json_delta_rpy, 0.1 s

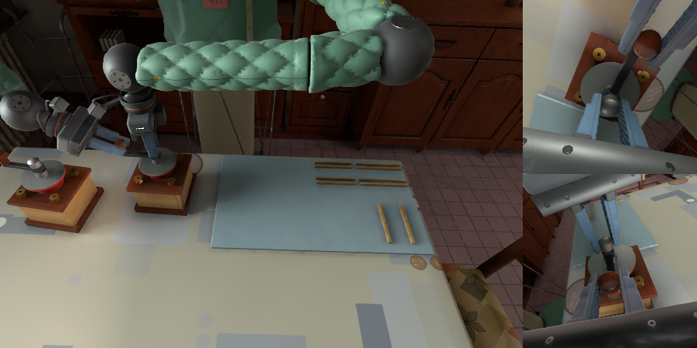R 465 -343 181, 28 86 -43, 95 -32 -1, 24. L 490 -271 184, 0 0 -100, -100 9 0, 23. Base. Camera 1078 -175 716, -63 19 -75, 26 97 3

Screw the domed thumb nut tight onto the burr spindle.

{"right": {"grip": 0.18}, "left": {"position": {"x": -0.6, "y": 0.5, "z": 0.0}, "rotation": {"roll": 0.1, "pitch": 0.1, "yaw": 11.3}, "grip": 0.30}}
